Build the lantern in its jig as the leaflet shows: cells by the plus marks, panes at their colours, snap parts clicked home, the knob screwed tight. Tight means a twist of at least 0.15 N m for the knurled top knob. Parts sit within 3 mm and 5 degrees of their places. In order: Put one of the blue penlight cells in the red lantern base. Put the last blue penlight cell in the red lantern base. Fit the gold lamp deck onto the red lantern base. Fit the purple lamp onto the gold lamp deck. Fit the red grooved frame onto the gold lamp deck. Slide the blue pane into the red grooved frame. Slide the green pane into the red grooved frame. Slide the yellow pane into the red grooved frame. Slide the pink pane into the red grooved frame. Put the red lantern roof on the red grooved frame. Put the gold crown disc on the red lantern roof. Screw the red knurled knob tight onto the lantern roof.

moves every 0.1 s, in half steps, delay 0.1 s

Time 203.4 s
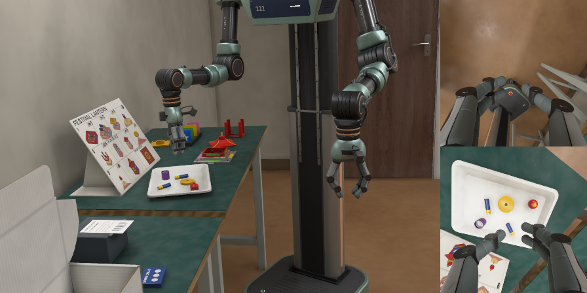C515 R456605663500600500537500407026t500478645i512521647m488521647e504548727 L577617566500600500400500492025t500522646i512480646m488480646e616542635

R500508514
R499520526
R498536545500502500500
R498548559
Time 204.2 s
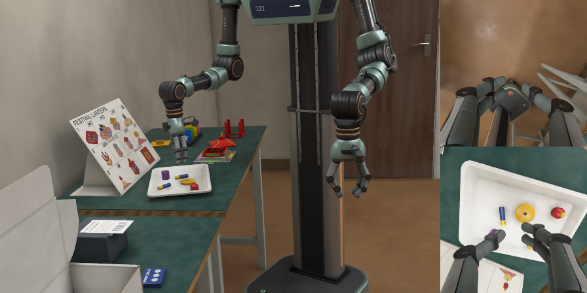C515 R455619679500600500536500407026t500478645i512521647m488521647e504549741 L576617567500600499400500492025t500522646i512480646m488480646e615542635

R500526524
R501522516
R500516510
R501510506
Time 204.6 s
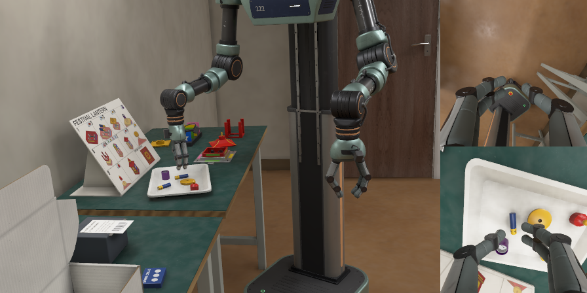C515 R455626685500600500535500406026t500478645i512521647m488521647e504549745 L576617567500600499400500492025t500522646i512480646m488480646e615542635

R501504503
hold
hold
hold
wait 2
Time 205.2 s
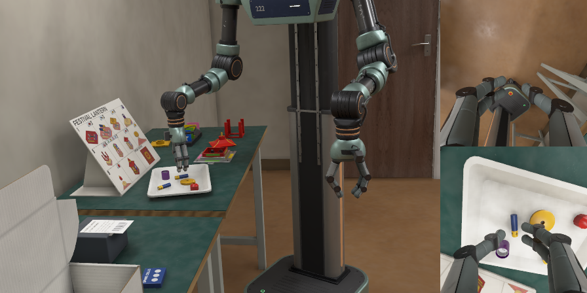C515 R455627685500600500535500406026t500478645i512521647m488521647e504549745 L576617567500600499400500492025t500522646i512480646m488480646e615542635

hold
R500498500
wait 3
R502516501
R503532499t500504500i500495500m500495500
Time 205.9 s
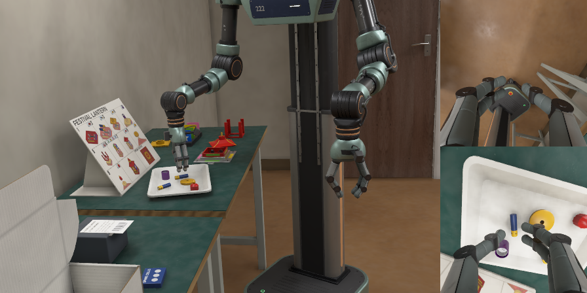C515 R455627685500600500535500406026t500478645i512521647m488521647e504549745 L576617567500600499400500492025t500522646i512480646m488480646e615542635

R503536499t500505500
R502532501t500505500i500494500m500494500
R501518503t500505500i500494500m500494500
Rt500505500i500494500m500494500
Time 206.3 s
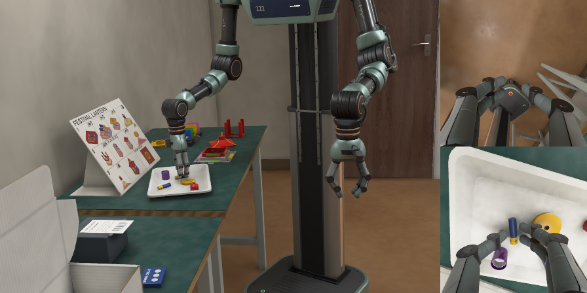C515 R455635685500600500535500407017t500482646i512516647m488516647e503549742 L576617567500600499400500492025t500522646i512480646m488480646e615542635

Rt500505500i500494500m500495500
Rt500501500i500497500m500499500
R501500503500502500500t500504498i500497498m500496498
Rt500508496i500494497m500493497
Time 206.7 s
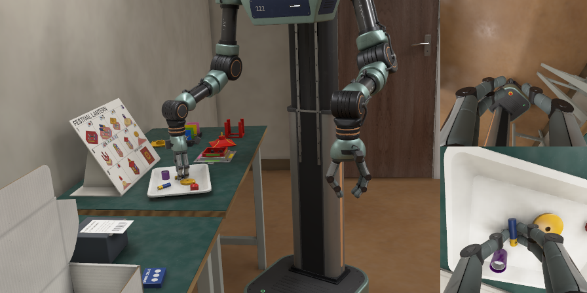C515 R455635685500600500535500406011t500485646i512512648m488513647e503549742 L576617567500600499400500492025t500522646i512480646m488480646e615542635

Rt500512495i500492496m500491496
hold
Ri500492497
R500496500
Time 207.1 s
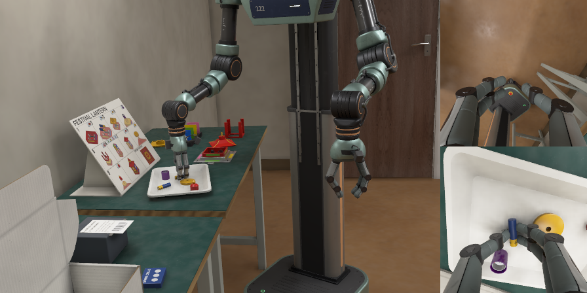C515 R455635685500600500535500406009t500486645i512512646m488512647e503549742 L576617567500600499400500492025t500522646i512480646m488480646e615542635

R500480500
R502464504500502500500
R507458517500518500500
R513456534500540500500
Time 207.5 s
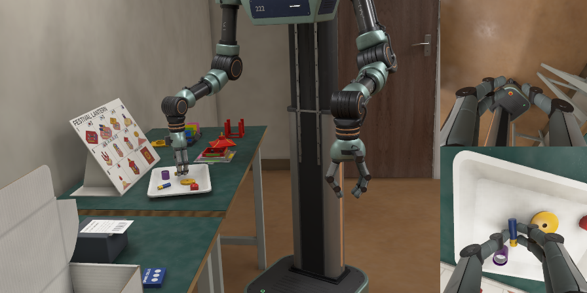C515 R456631685500600500533500406009t500486645i512512647m488512647e504549744 L576617566500600499400500492025t500522646i512480646m488480646e615542635

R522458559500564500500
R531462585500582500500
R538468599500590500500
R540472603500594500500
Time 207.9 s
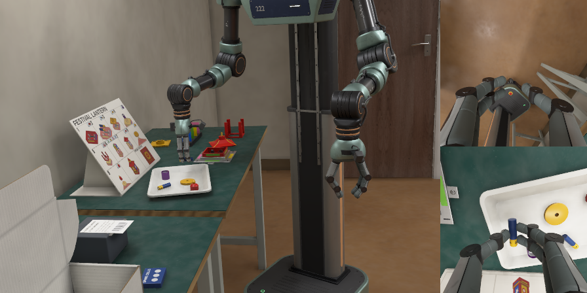C515 R461622699500600500483500401009t500486645i512512647m488512647e508547758 L576617567500600500400500492025t500522646i512480646m488480646e615542635

R542480604500596500500
R542486604500596500500
R541492606498598499500
R542496607498598499500
